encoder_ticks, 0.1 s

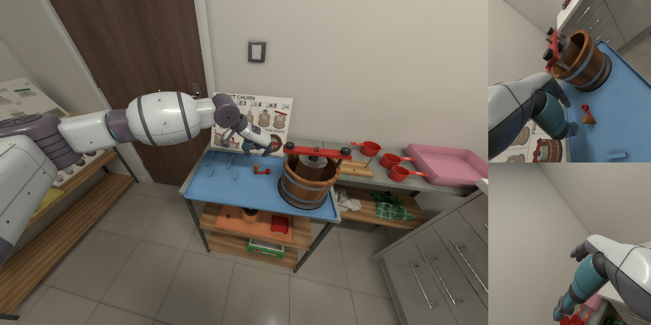R joints 15 37 70 137 57 -62 73, 458 -625 472, 94 29 -19, 34 -89 30, 119, tips 21 -14 152, 30 130 154, 6 130 155. L joints 108 45 -85 105 79 -50 -23, 753 53 143, 30 6 -95, -20 98 0, 25, tips 21 -27 153, 22 -90 155, 8 -54 93. Torso joints 428. Base. Head 10 43. Camera 221 15 586, 72 12 -68, 17 -99 0
2224,2467,2844,3604,2692,1344,2878,119,21,-14,152,30,130,154,6,130,155,3276,2555,1081,3246,2948,1483,1786,25,21,-27,153,22,-90,155,8,-54,93,428,0,0,2048,2160,2536

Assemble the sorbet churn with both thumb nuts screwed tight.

2224,2468,2844,3604,2691,1344,2879,119,21,-14,152,30,130,154,6,130,155,3253,2555,1076,3238,2941,1504,1755,25,21,-27,153,22,-90,155,8,-54,93,427,0,0,2048,2159,2536
